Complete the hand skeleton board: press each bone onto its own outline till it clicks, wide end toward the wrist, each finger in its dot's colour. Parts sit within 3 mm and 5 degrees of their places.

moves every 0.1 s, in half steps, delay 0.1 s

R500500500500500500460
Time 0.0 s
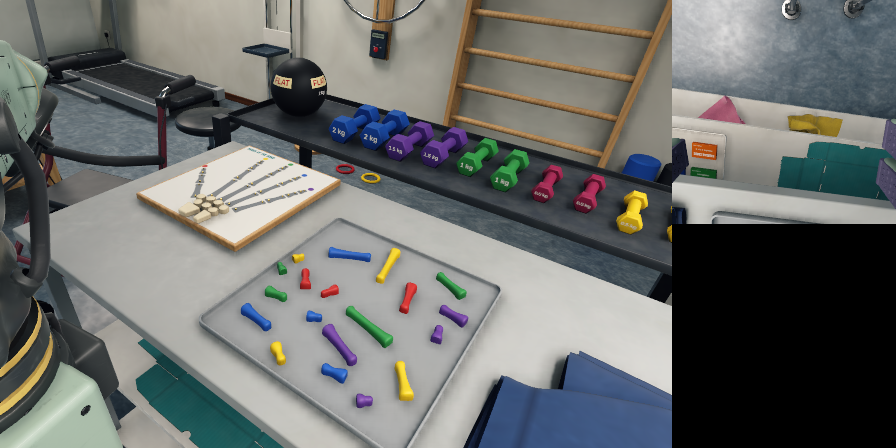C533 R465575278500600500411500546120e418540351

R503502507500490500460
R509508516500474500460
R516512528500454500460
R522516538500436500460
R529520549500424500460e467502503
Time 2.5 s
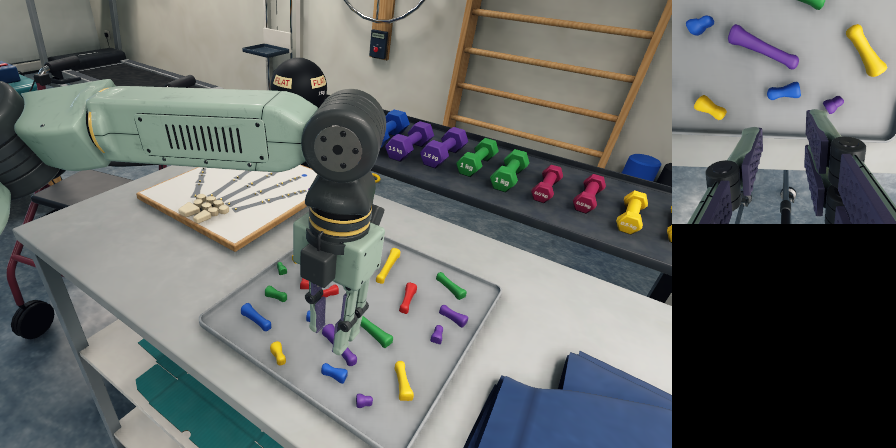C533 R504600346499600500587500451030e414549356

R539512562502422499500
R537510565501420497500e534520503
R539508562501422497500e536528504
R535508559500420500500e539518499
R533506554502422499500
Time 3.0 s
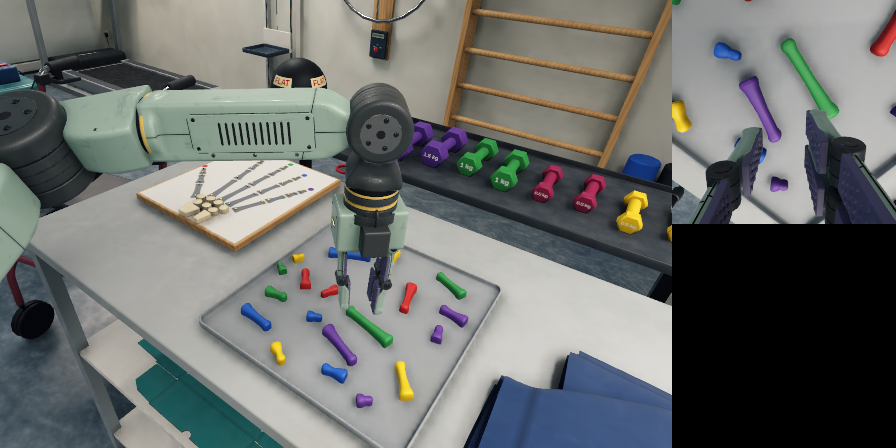C533 R513603362500600499598500520030e423551355

R526504543502428499500
R523502534502440499500
R515500522502458499500
R509500511502476499500
R504498505500490500500
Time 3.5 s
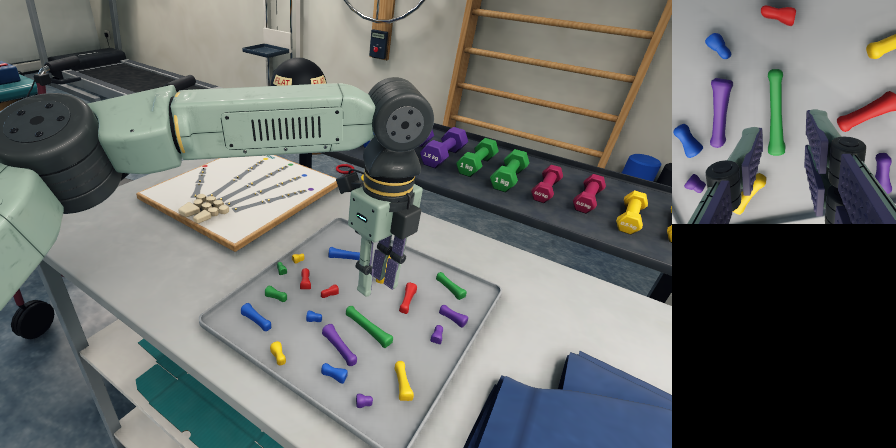C533 R519604372500600500574500567030e431551354

R501500502500496500500
R500500500
hold
hold
R497526493
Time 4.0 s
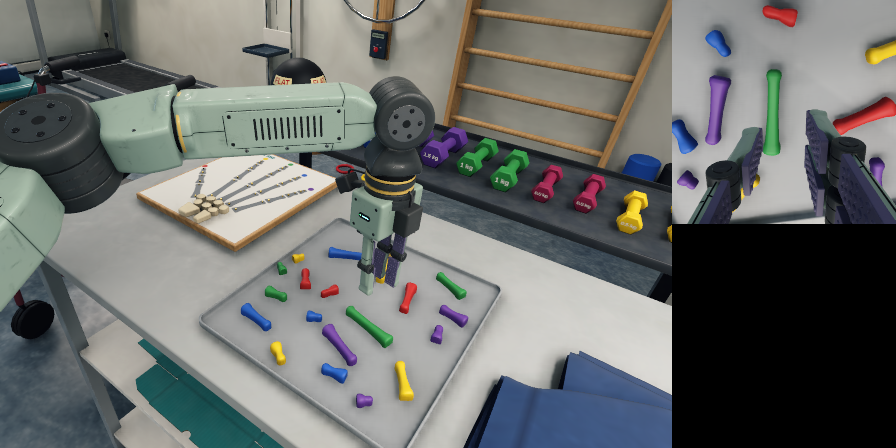C533 R519604372500600500572500569030e431551354

R491564482500502500500
R489570483500504500500
R494540490
hold
hold
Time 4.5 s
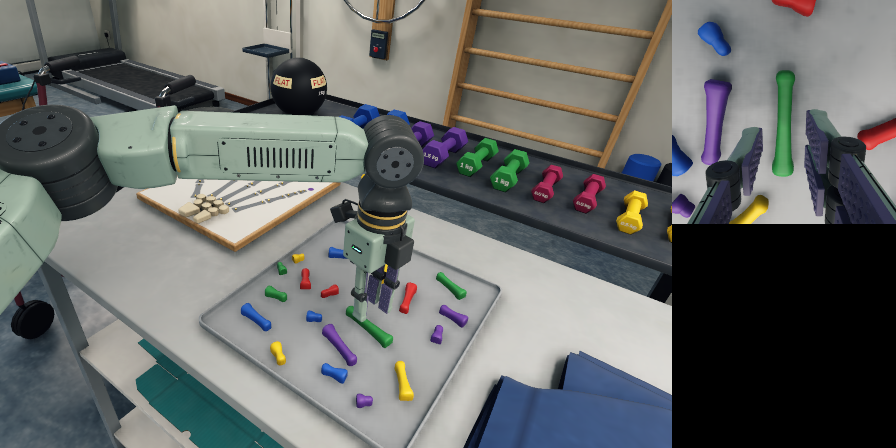C533 R518614369500600500573500568030e428554356

R500502500
R500514500
R500528500
R500536500
R500532500
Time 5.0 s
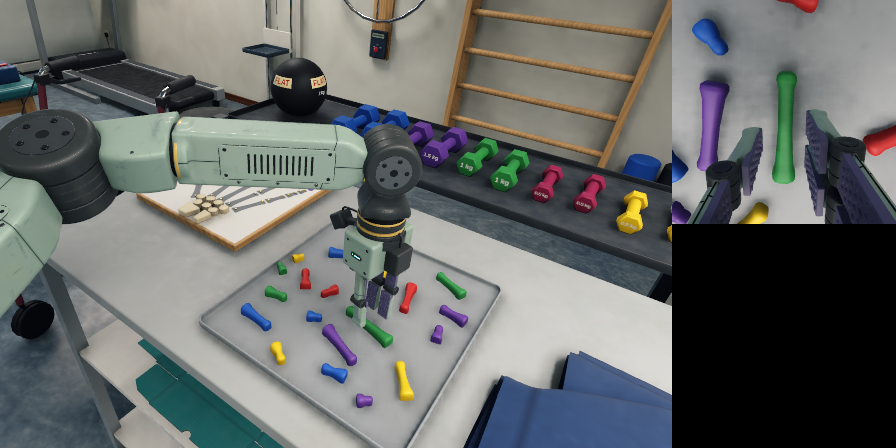C533 R518618369500600500573500568030e428556356

R500522500
R500512500
R500506500
hold
R500500500500498500470
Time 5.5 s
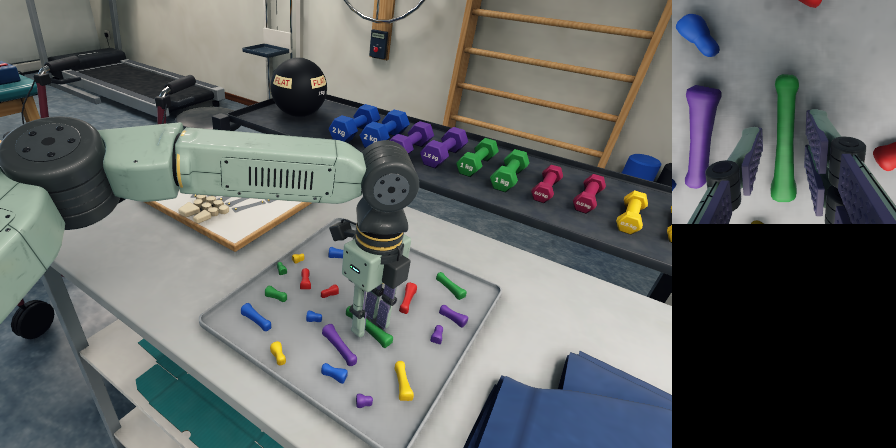C533 R518622369500600500573500568030e428558357

hold
hold
hold
hold
hold
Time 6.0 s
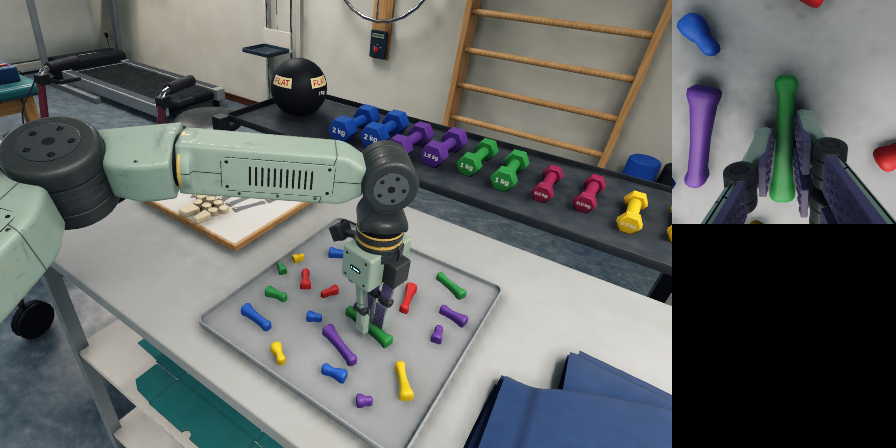C533 R518622369500600500573500569014e428558357

hold
hold
hold
R500490500
R500476500
R500462500
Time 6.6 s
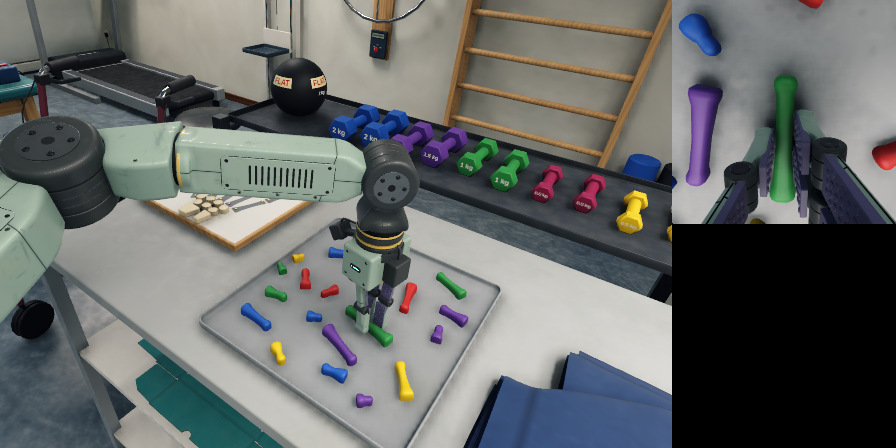C533 R518621369500600500573500569013e428558357

R500456500
R500462500
R501476497
R502490499
R500496500
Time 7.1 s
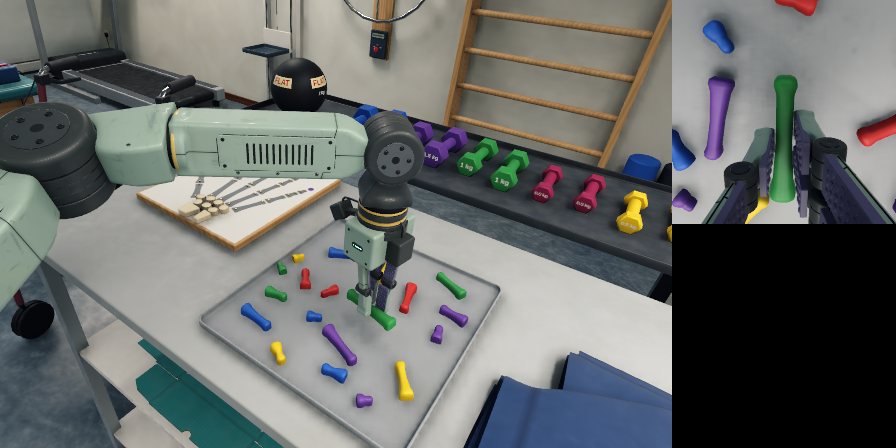C533 R518613369500600500573500569013e428554355

hold
hold
R488490507499508498500
R472482516499516498500
R449478528500524500500
R434482534500530500500
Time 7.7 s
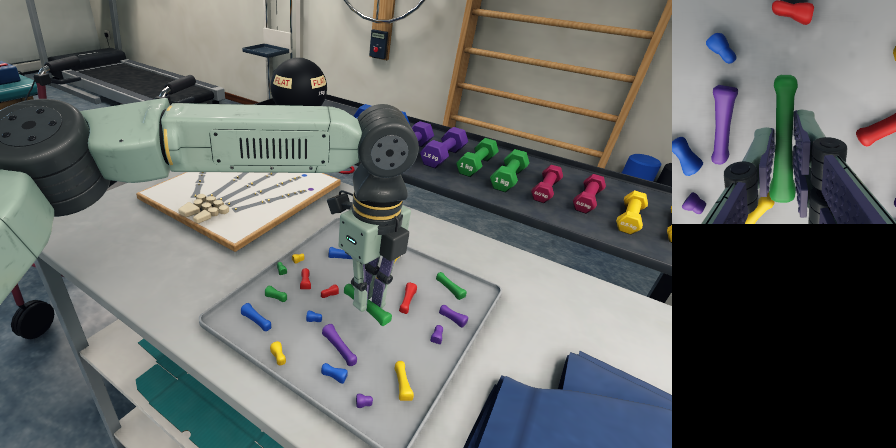C533 R515610370501600500576500565013e425553356

R417486545500534500500
R406488550500536500500
R401490554501536502500
R402492551501536502500
R400494552499536503500e424516499
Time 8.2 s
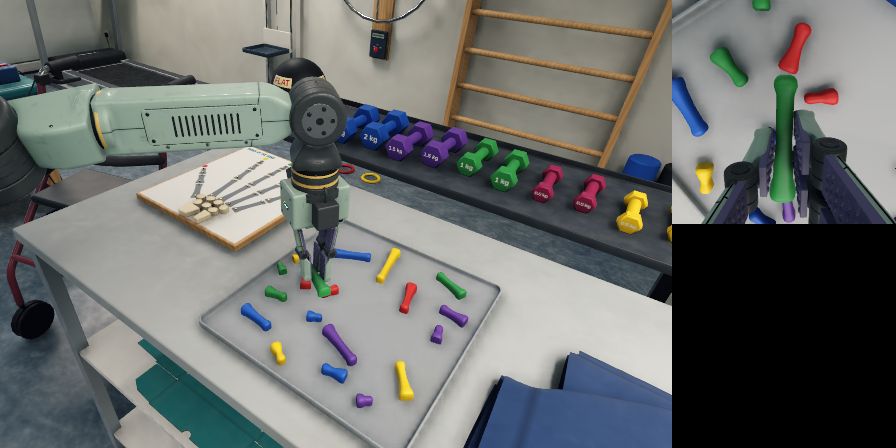C533 R493607382501600500592499539013e406552357

R399496555498534501500e427514496
R399498555500534500500e427514491
R398498553500536500500
R400498552501536502500
R402498551501536502500
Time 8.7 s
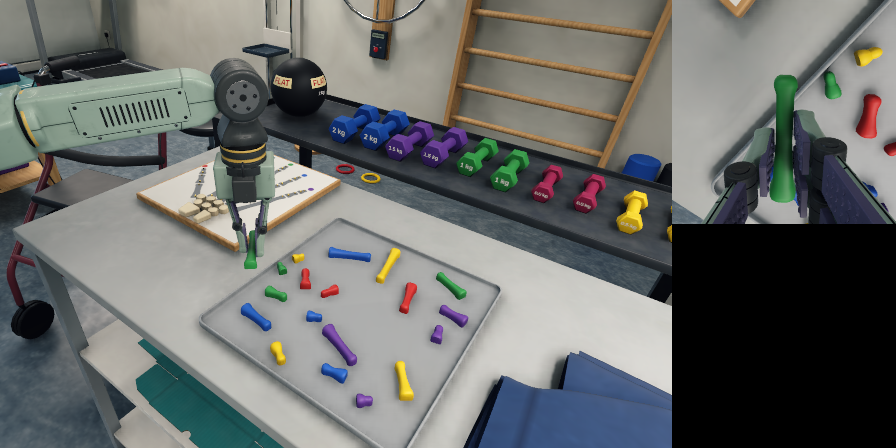C533 R467606395501600500600499508013e387556355

R403498553501534502500
R401498554500534500500
R410498548500536500500
R422498541501536502500
R438498532501530502500
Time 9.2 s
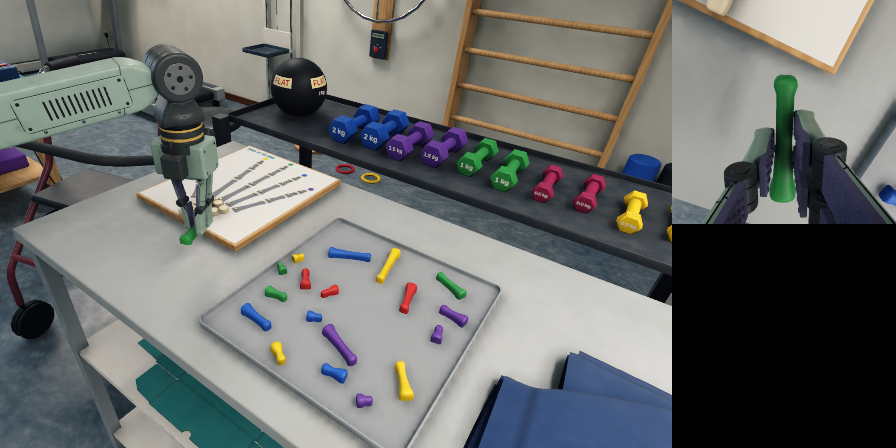C533 R442605408501600499597499477013e374558351

R455500523500522500500
R470500517500516500500
R484500509
R494500502501504502500
R500500500
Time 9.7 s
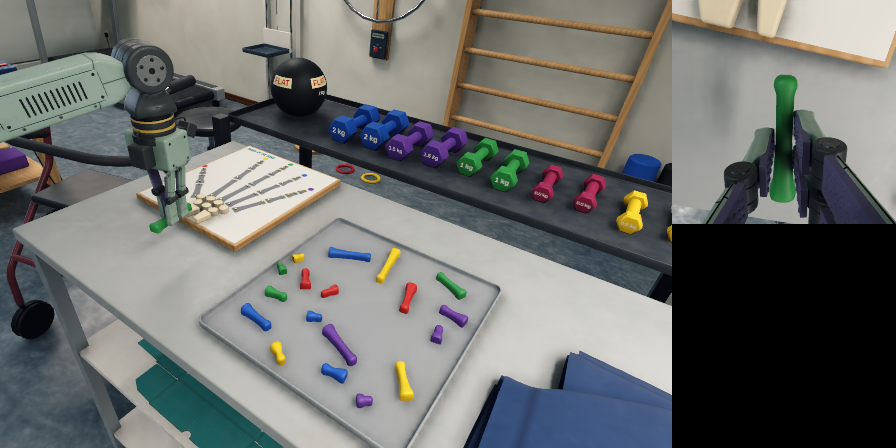C533 R431605414501600499591499459013e370560350

hold
hold
hold
B504504498
B511510494
B519518490
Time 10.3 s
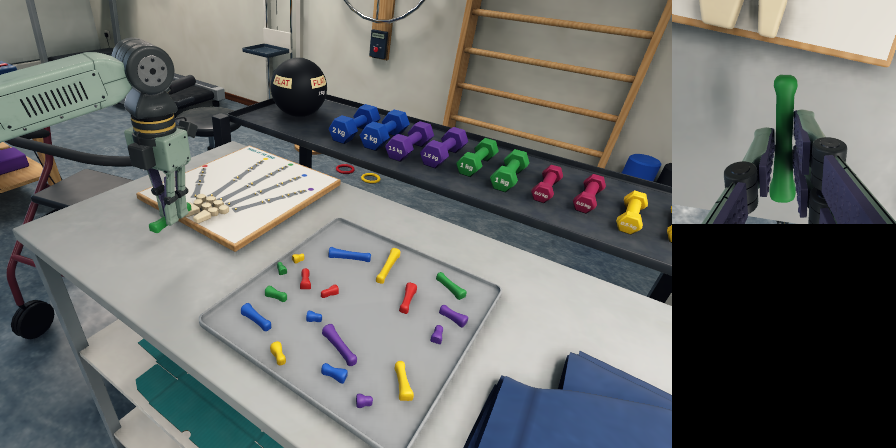C533 R431605414500600500591500458013e370559350

B527526486
B533532482
B537535480
B541539478
B543540477
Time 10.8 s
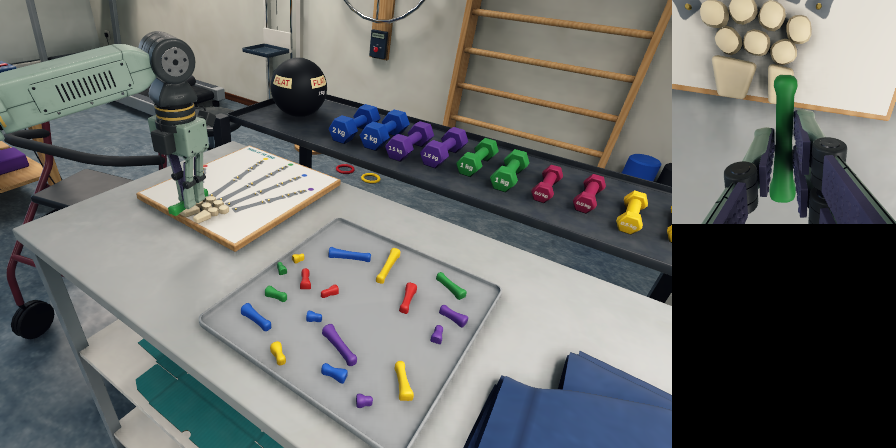C533 R436605430500600500589500454013e372559369

B543540477
B540538478
B537535480
B532530483
B526525486
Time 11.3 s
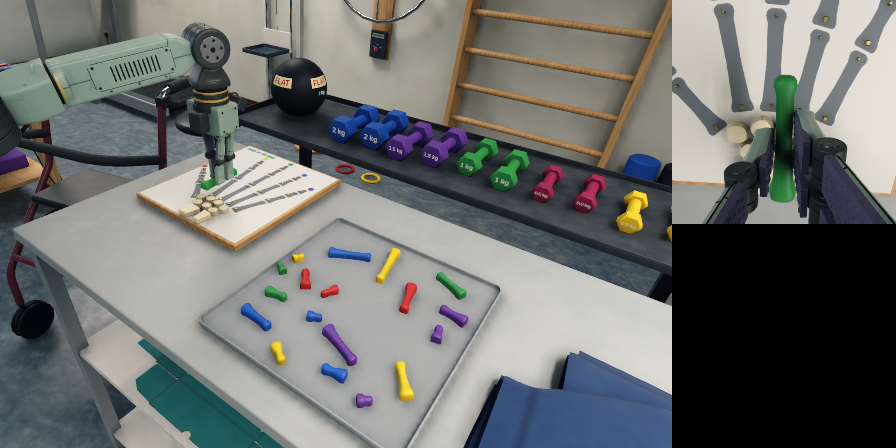C533 R445605454500600499585500447013e376559398

R500498500502500499500 B519519489
B511510493
hold
R501498497
hold
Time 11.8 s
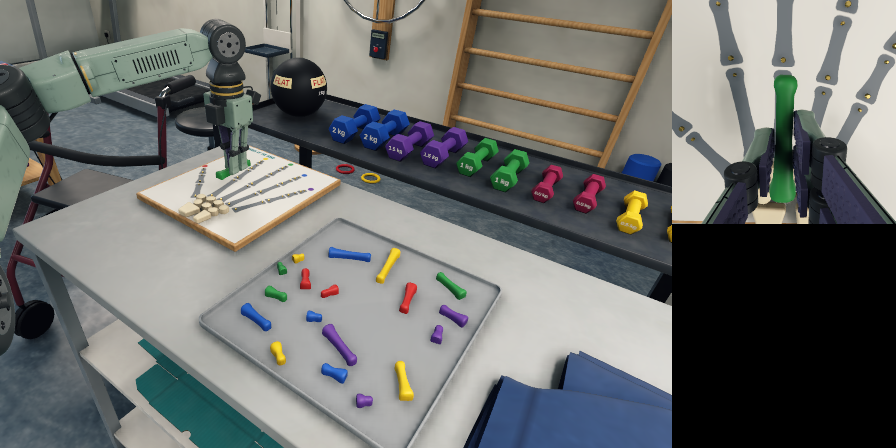C533 R450605463500600500583500444013e378559410

hold
hold
hold
R496534502
R493562503500502500500
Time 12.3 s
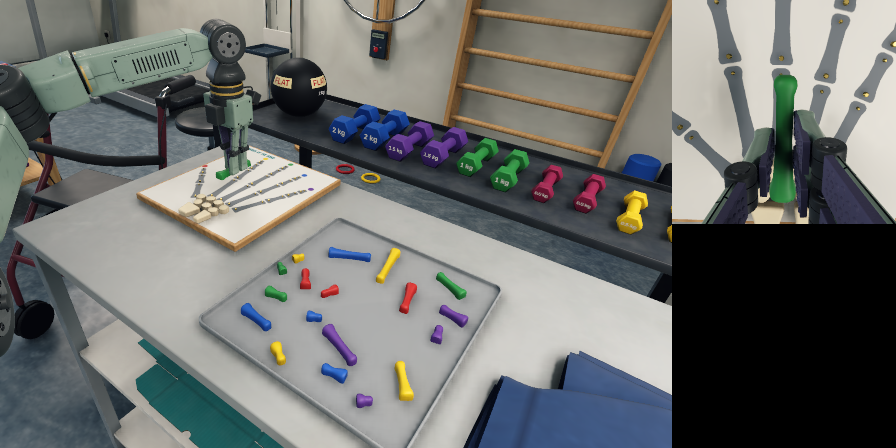C533 R450605463500600500583500444013e378559410

R494554502
R498518501
hold
hold
R500504500
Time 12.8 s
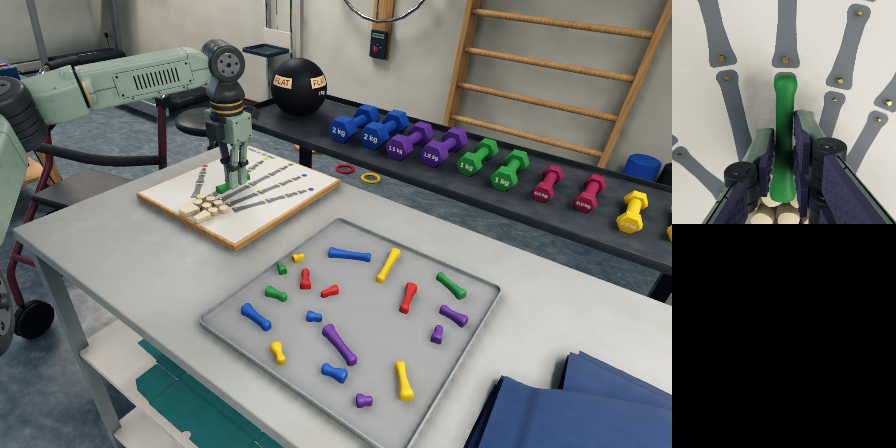C533 R449614463500600500582500443013e377564410

R499508498
R499514498
R500516500
R500516500
R500512500
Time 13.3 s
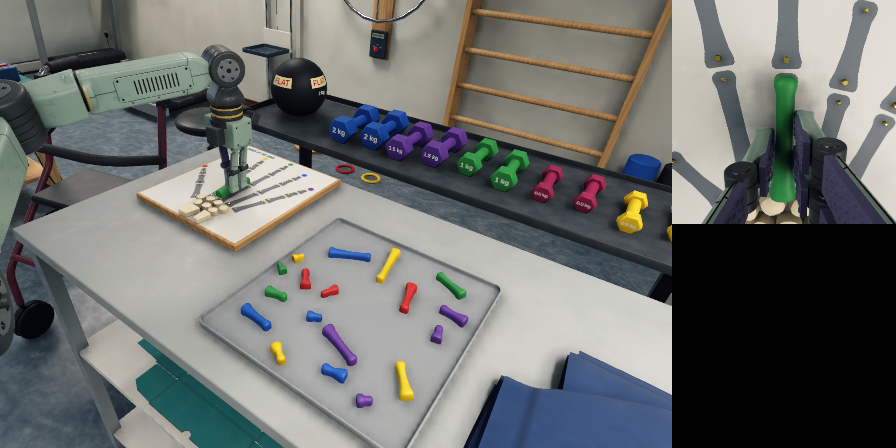C533 R449616463500600500582500443013e376565410

R500508500
R500506500
hold
R500504500
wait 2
R500512500
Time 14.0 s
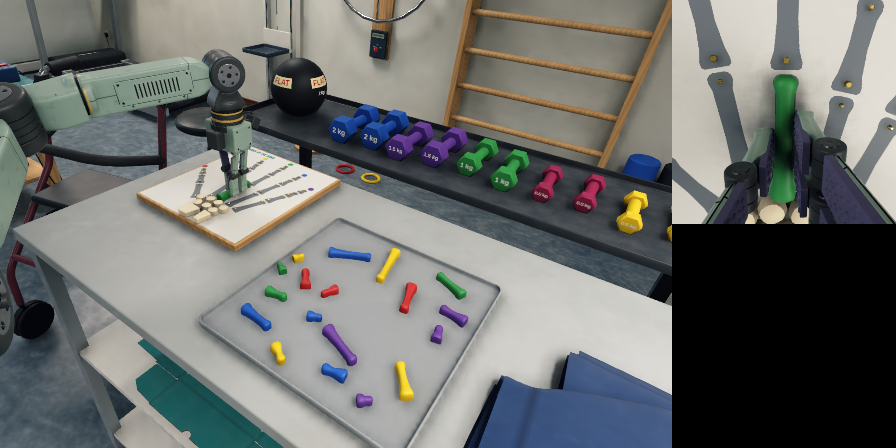C533 R449618463500600500582500443013e376566410

R500522500
R500528500
R500532500
hold
hold
R498520501
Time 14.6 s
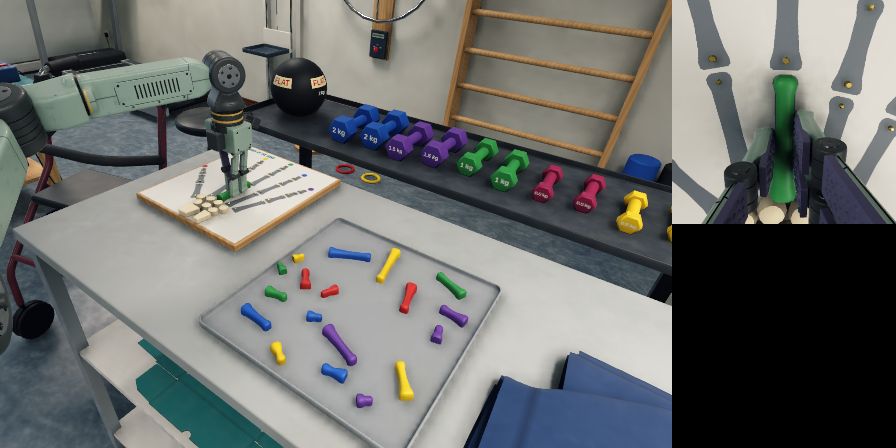C533 R449618463500600501582500443013e376566410

R498510501
R500508500
hold
hold
R500500500
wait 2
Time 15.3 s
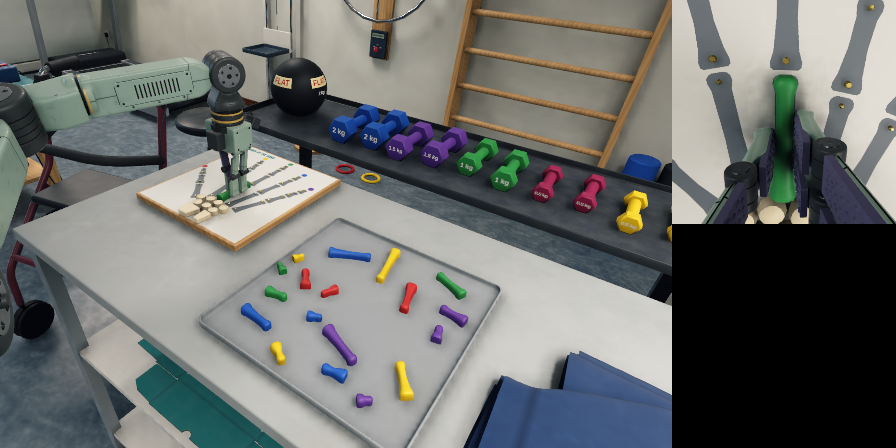C533 R449618463500600500582500443013e376566410

hold
R500500500500500500510
R500500500500500500506
hold
hold
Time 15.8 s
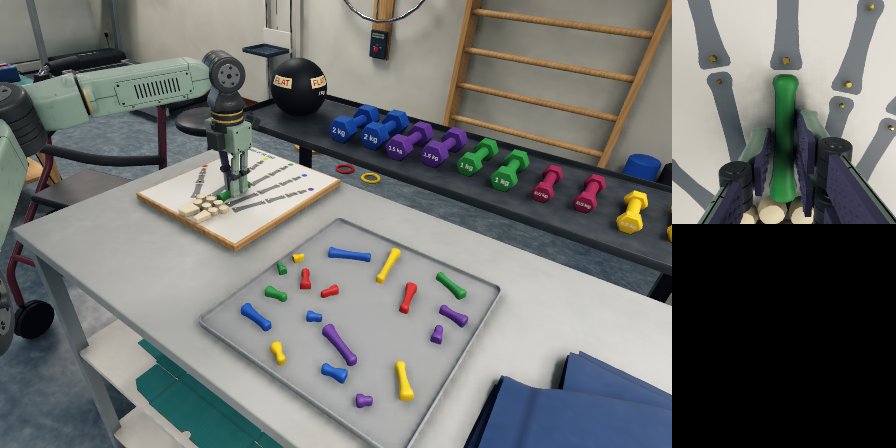C533 R449618463500600500582500443019e376566410

hold
R500496500
R499488498
R499474498
R506466493500500500511
R522464480500498500500
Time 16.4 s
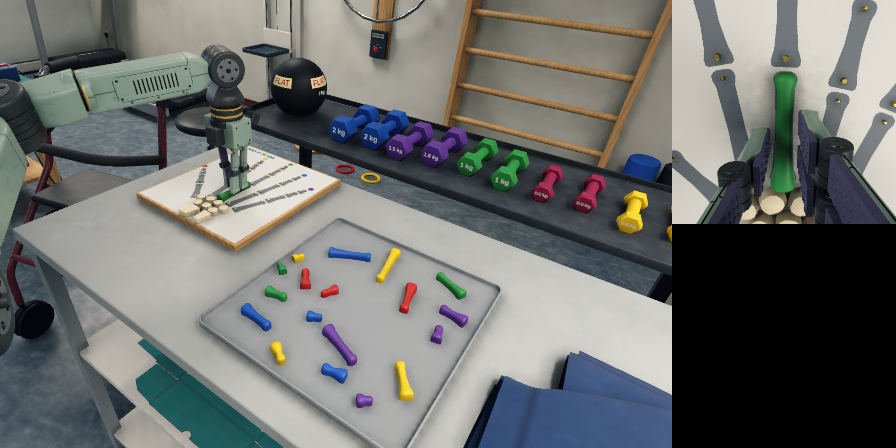C533 R449615463500600501582500443019e376565410

R544472460
R566478440500496500500
R581482428498494501500
R585486424498494501500
R585490422500496500500
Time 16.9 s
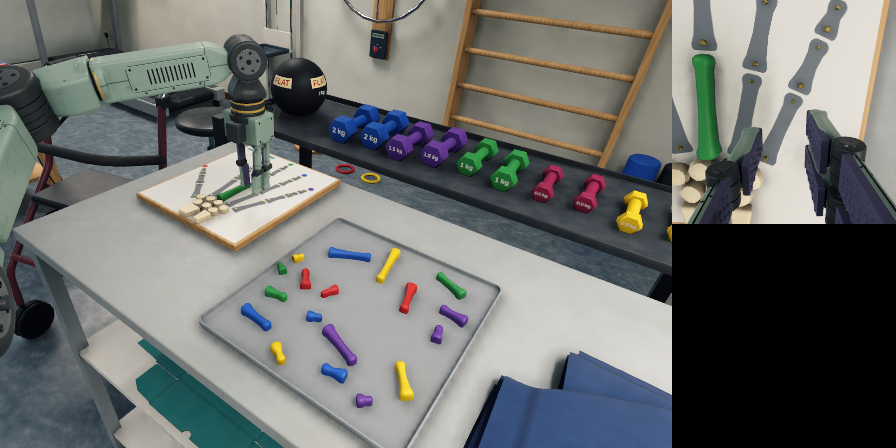C533 R464608450500600500584500446030e382560411

R586494421500496500500
R585496424500494500500
R588496420499494498500
R585498422499494498500
R586500421
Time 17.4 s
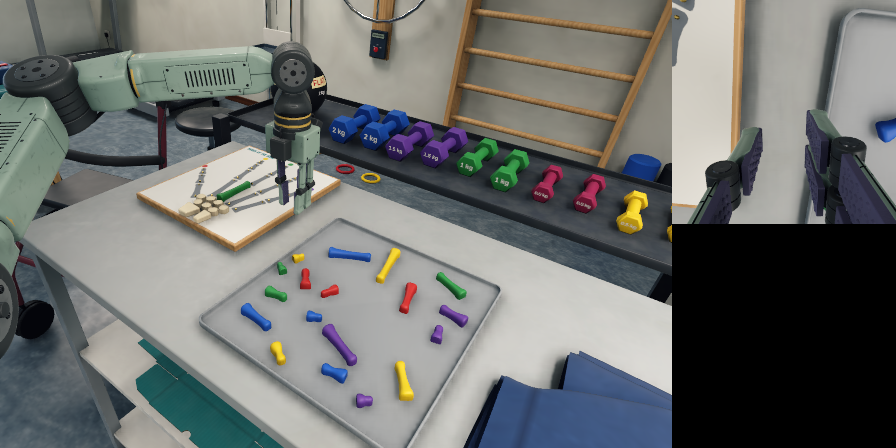C533 R486607429500600501587500450030e396556412

R586502421500496500500
R585502424500494500500e580500495
R585502424499494498500
R586506421497494499500
R585508422
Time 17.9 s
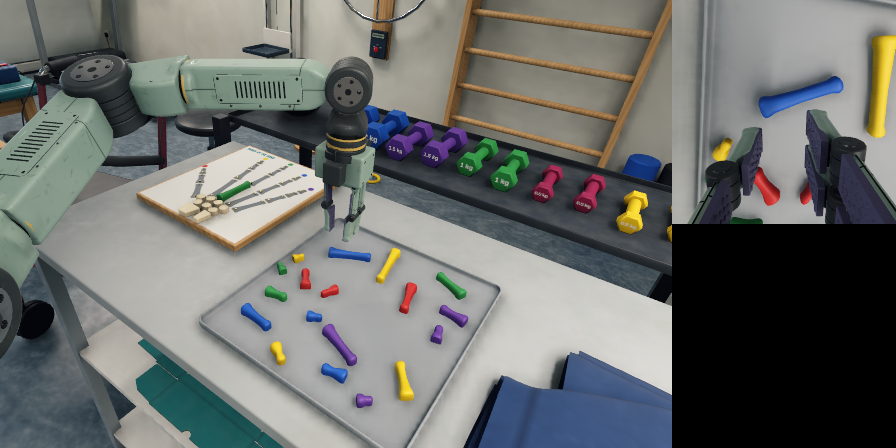C533 R509607409500600500589500454030e417555411

R585510422500496500500
R584514424502494499500
R572516434501494497500
R561518444499496498500
R546520459499496498500
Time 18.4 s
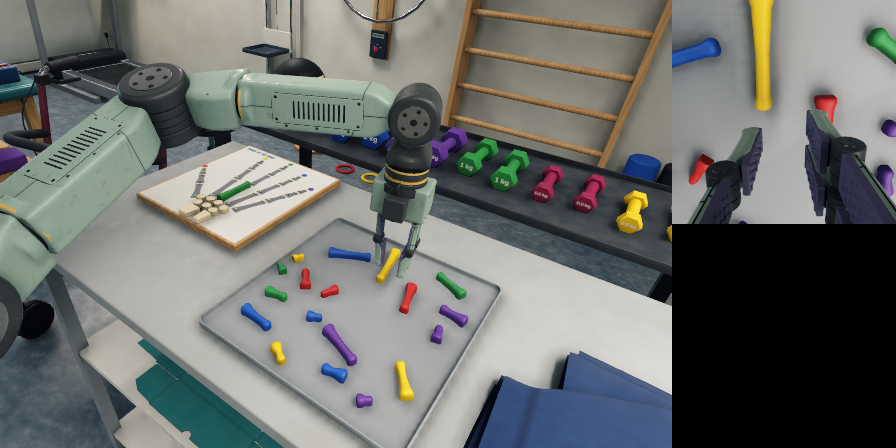C533 R530611390500600500591501459030e439555405

R533518471
R515514485
R505510496
R500506500500498500500
hold
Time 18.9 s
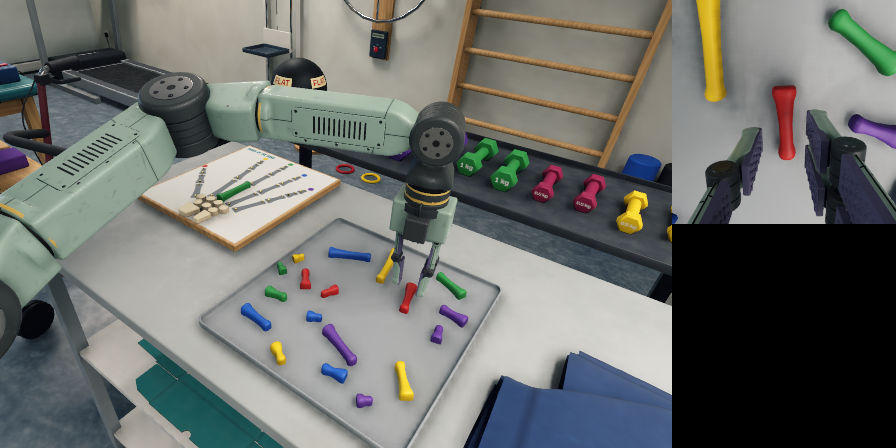C533 R535614385500600500592500460030e447557402

R500498500500500500500
R500498500
R500504500
R502520499
R502532499
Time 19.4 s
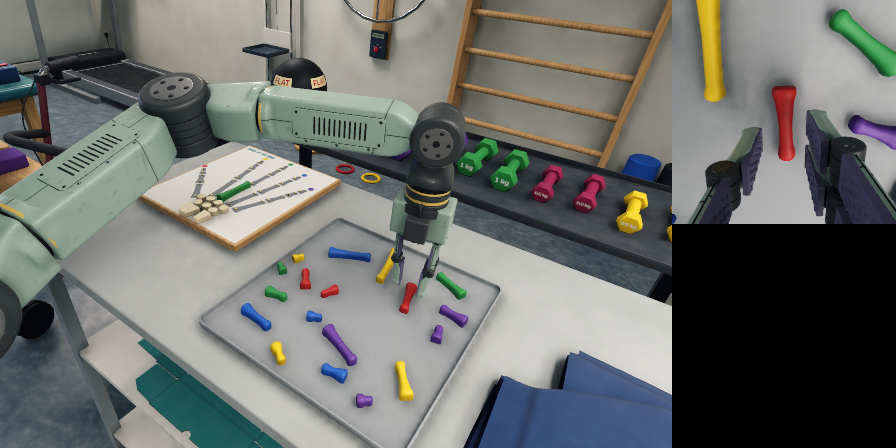C533 R535615385500600500592500460030e447557402

R502534499
R500528500
R500518500
R500510500
R500504500
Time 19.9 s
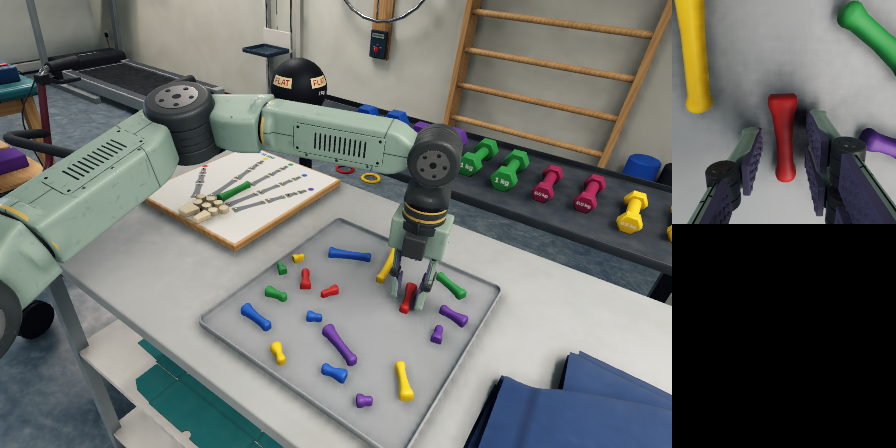C533 R536622385500600500592500460030e447560403

hold
R500500500500500500470
hold
hold
hold
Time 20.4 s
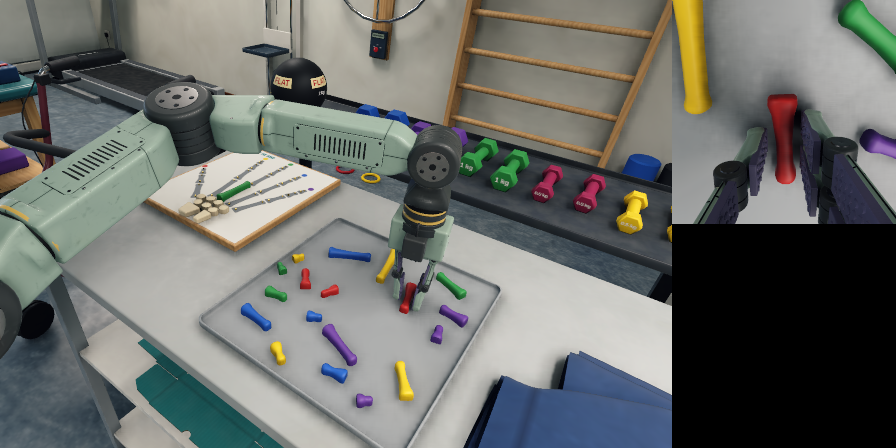C533 R536622385500600500592500460019e447561403

hold
hold
hold
R500492500
R500480500
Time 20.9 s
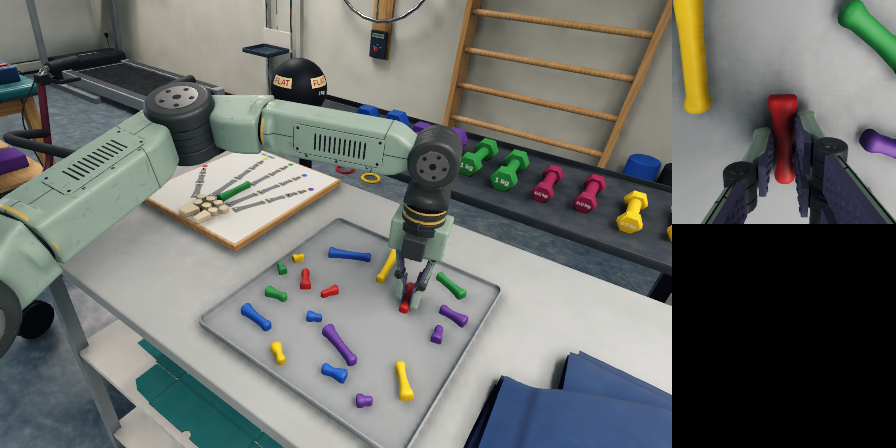C533 R536622385500600500592500460014e447561403

R500466500
R500456500
R500460500
R500472500
R500488500
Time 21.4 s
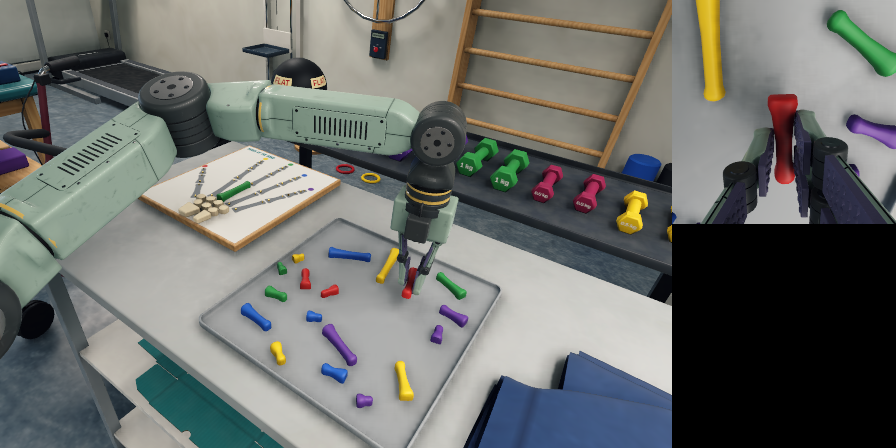C533 R536613385500600500592500460014e447557402

hold
R500498500
hold
hold
R487494510500512500500
R471484523500526500500
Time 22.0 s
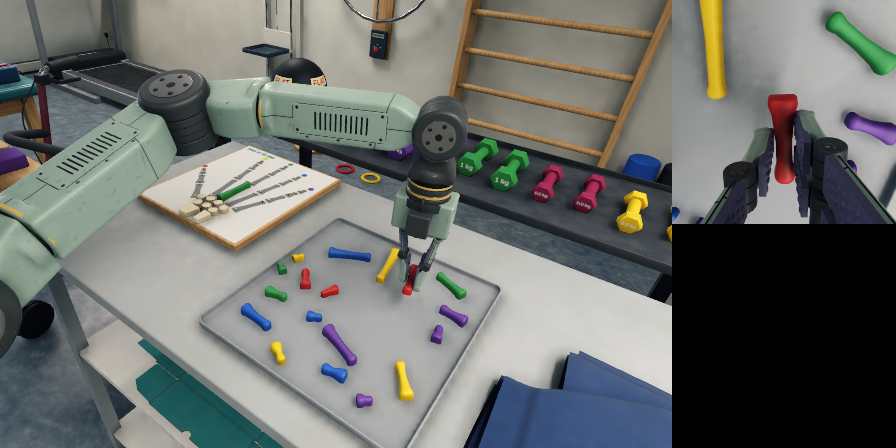C533 R536612385500600500592500460014e447556402

R448480541499546498500
R429482553498562501500
R409486568498570501500
R398488577500572500500e397516538
R387492583501572502500
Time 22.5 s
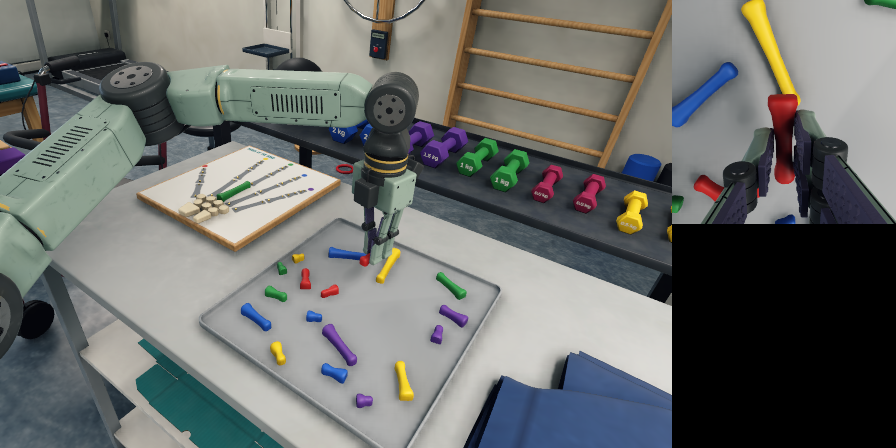C533 R518608398501600500562499421014e432556408

R389496582501570502500
R386498586501572502500
R387498583499572503500
R389498582499572503500
R388500585501574502500e398498490
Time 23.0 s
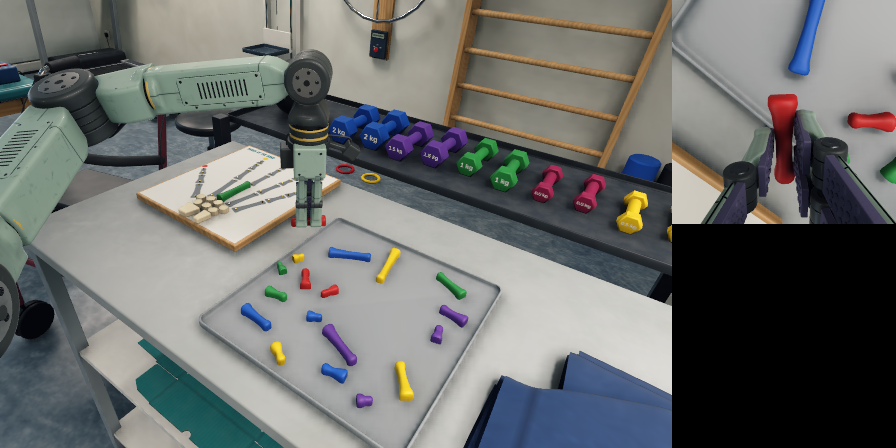C533 R489607419501600500502500400014e403561414

R388502585501572502500e405496485
R387500583501572502500e413506484
R387502583500572500500e417498478
R388504585500572500500e425494475
R389506582501574502500
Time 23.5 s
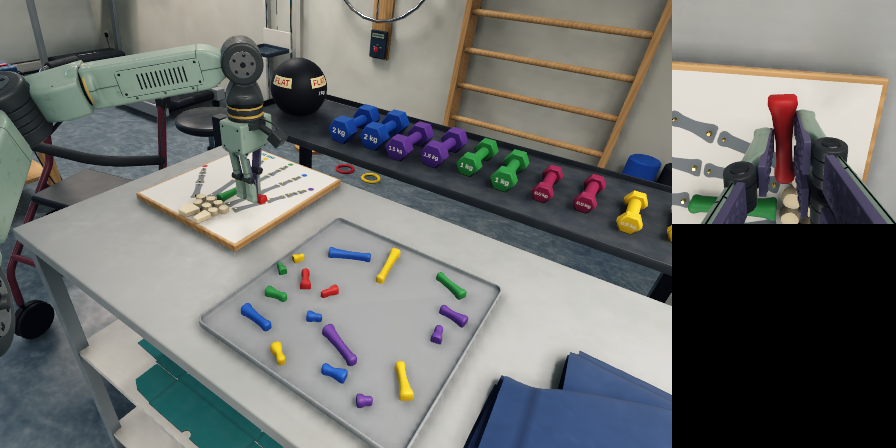C533 R460607441501600500442500419014e378562410

R389510582501574502500
R398514577503574501500
R411514567502570499500
R429516553501562502500
R448518541501552502500
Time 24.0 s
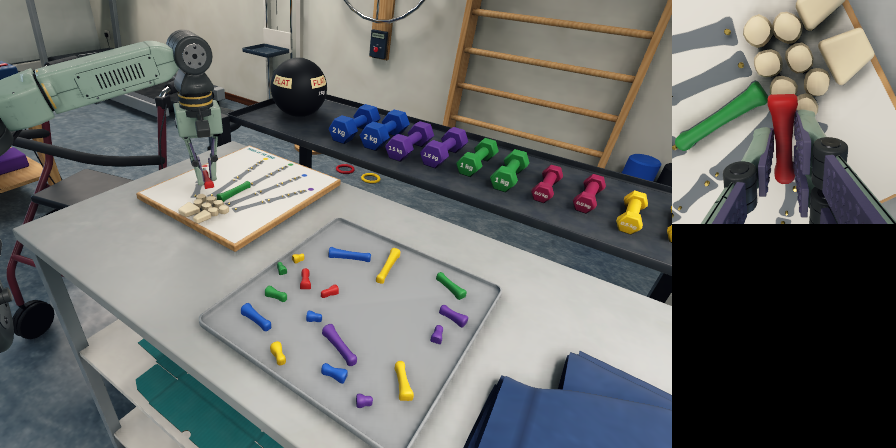C533 R433610460501600500405501470014e364566405

R469516524501536502500
R486512512500522500500
R497506503
hold
hold
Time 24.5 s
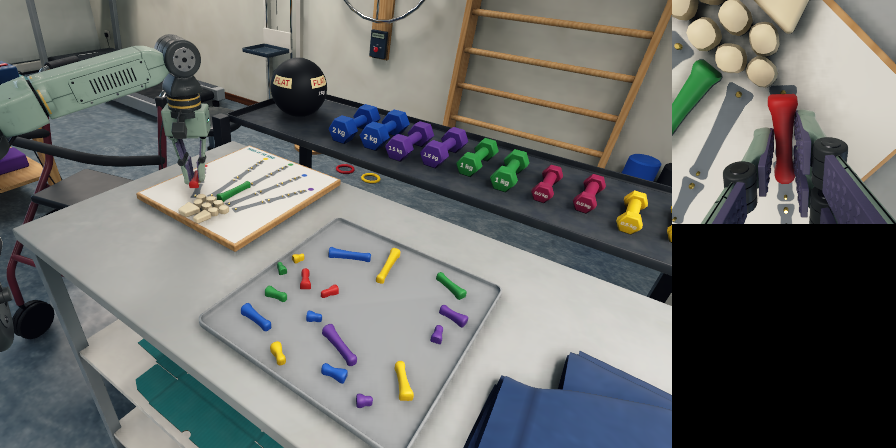C533 R428613465500600499400500492014e362569405

hold
R500508500
R501516497
R501520497
R501518497502500499500
R500514500
